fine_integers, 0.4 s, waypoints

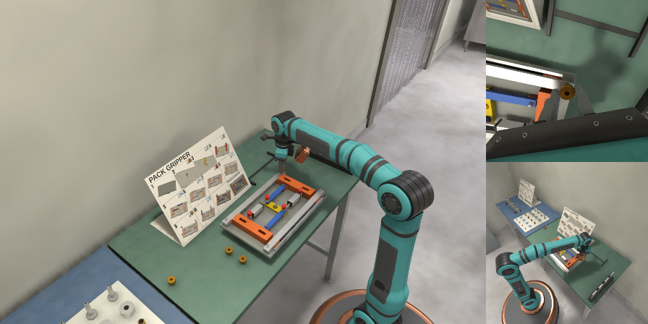R 636 -180 107, 0 0 -100, 44 -90 0, 30. Base. Camera -21 850 1130, 50 -59 -63, -77 -63 -2
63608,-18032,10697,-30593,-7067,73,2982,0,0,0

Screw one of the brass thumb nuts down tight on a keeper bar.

63571,-18047,10671,-30887,-5589,85,1949,-24,17,0
